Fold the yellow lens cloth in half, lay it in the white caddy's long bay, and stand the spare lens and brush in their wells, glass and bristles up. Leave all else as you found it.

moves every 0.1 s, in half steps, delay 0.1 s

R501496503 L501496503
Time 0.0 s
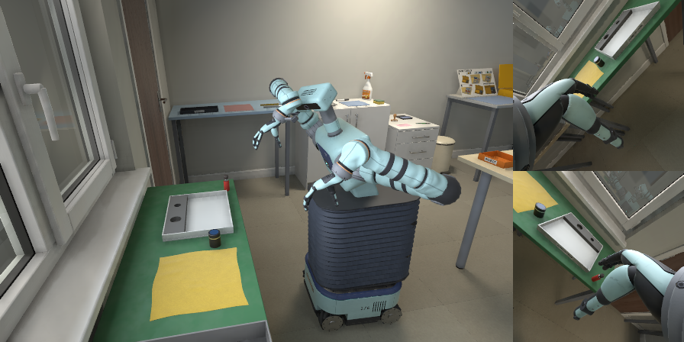C523 R512601545500600500401500489081t513490603i518589604m503589605e530553623 L551622459500600500599500510081t513510603i518411604m503410605e641607452

R503492503 L503492503
R505484504499500502500e507486498 L504482501499500502500e504480499
R506472502e513470498 L506472502e508462501
R508460502e518458497 L508464502e508450496
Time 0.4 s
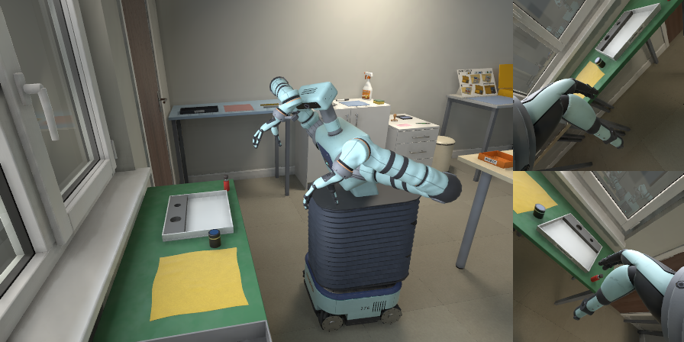C523 R513597545499600500401499489081t513490603i518589604m503589605e532549623 L551619459499600500599501510081t513510603i518411604m503410605e642603452

R506456502e517454499 L505456504e504442493
R503450503e520450498 L501448503499500502500e502438492
R501448503499500502500e520450498 L501446503e501440492
R501452503e518452497 L501452503e501446492
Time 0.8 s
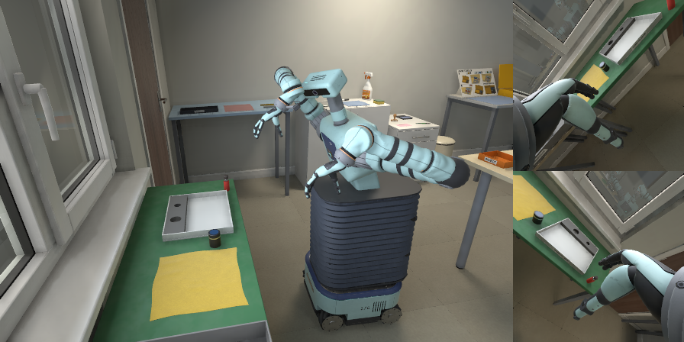C523 R514588545499600500401499490081t513490603i518589604m503589605e536540623 L552610459499600500599501510081t513510603i518411604m503410605e643593451

R501458503e513456498 L501458503e501450492
R501460503e511458497 L501458503e501450492
R501456503e516456497 L501452503e499448491
R501456503e515458499 L501456503e500450494
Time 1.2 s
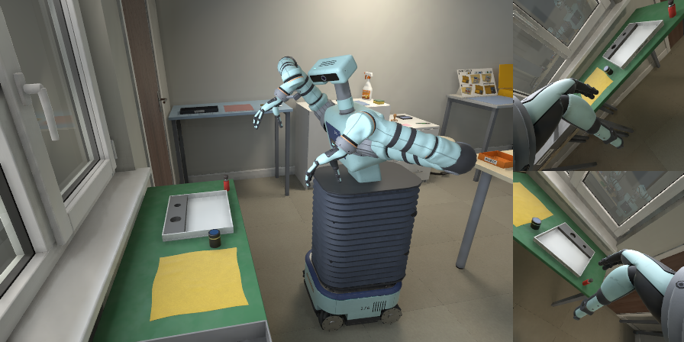C523 R514578545498600500401498490081t513490603i518589604m503589605e540529623 L552600459499600500599501510081t513510603i518411604m503410605e644582450

R501460503e511462497 L501460503e500456494
R501464504e509462497 L501462503e500458494
R501460503e512460495 L501458503e500454494
R501460503e512460495 L501458503e500454494
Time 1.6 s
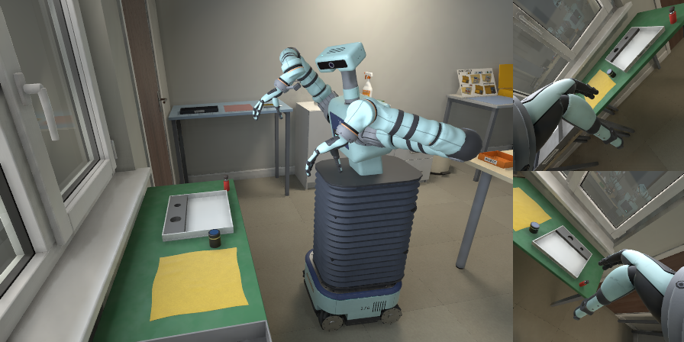C523 R514568545499600500401499490081t513490603i518589604m503589605e545517623 L551590459499600500599501510081t513510603i518411604m503410605e644568448

R501460503e512460495 L501458503e499454496
R501458503e512462495 L501458503e497454495
R499460504e510464495 L502460501e499458496
R499462504e510464495 L501460503500500500500e497458495
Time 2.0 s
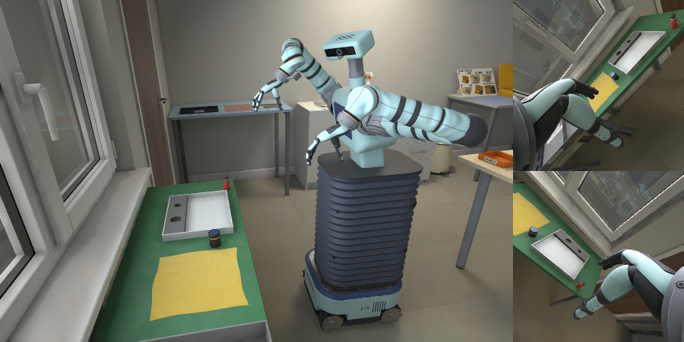C523 R513561545498600500401499490081t513490603i518589604m503589605e547510622 L551583459499600500599501510081t513510603i518411604m503410605e644561447

R501462503e510462495 L501460503e497458495
R501460503501500498500e510460495 L501456503e497456495
R501456503e511460493 L501456503500500500500e497454497
R501458503e510462495 L501458503e497456497
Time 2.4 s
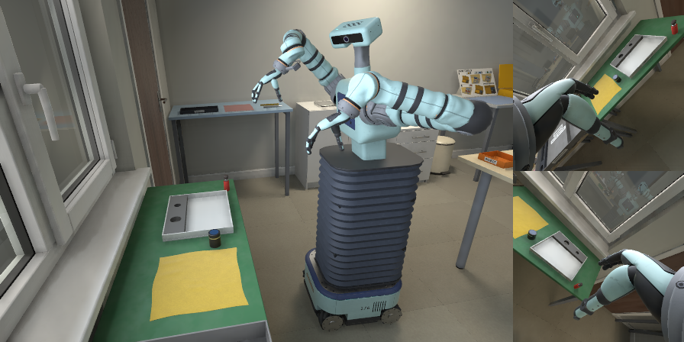C523 R513552545500600501401500490081t513490603i518589604m503589605e549502622 L551574459499600500599501510081t513510603i518411604m503410605e644551446

R499460502e510462495 L499458504e495458496
R499466502e508464496 L499464502e497460497
R499476504e504468495 L501474503e499466497
R499484502498500499500e503480497 L501484503499500497500e497482497
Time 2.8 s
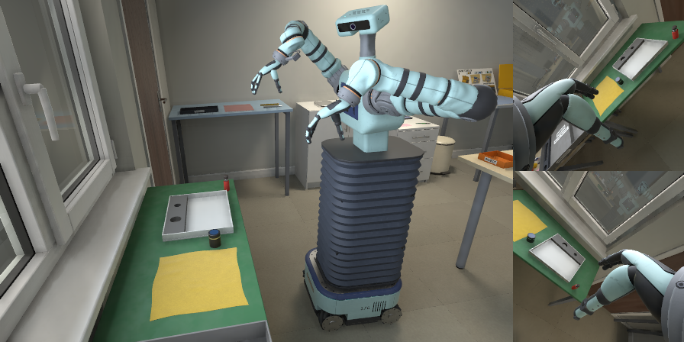C523 R513545545500600501401500490081t513490603i518589604m503589605e552493621 L551566459499600500599501510081t513510603i518411604m503410605e644542446

R501494503
L501496503500500500500
hold
hold
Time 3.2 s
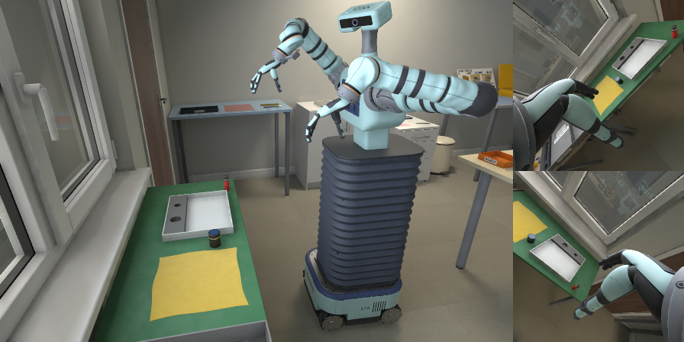C523 R512544545500600500401500490081t513490603i518589604m503589605e552490621 L551566459501600500599499510081t513510603i518411604m503410605e643539445

hold
hold
B503504500
B509511499
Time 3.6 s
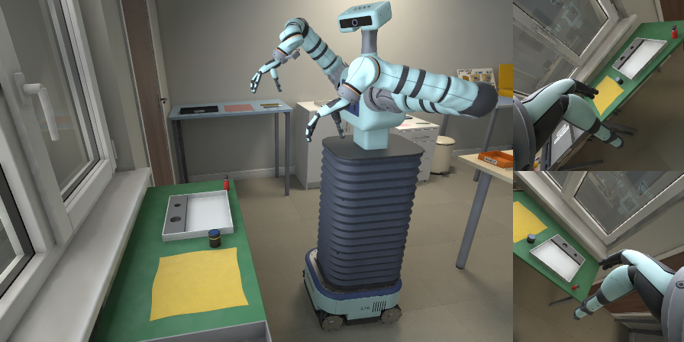C523 R513544545500600500401500490081t513490603i518589604m503589605e552490621 L551565459500600500599500510081t513510603i518411604m503410605e643540445

L497498497 B515518498
B520525497
B525532497
B529538497
